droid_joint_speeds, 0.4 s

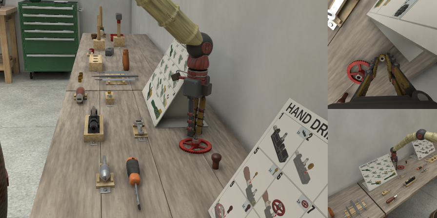R joints 3 50 19 60 0 51 60, 779 -43 801, 0 0 -100, 89 45 0, 25. Torso joints 196. Base. Camera 132 -909 1255, 49 80 -34, 86 -51 4

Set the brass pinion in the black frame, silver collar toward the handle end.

[-0.01, -0.19, 0.06, 0.18, 0.00, -0.05, 0.09, 0.83, 0.000, 0.000, 0.000, 0.000]
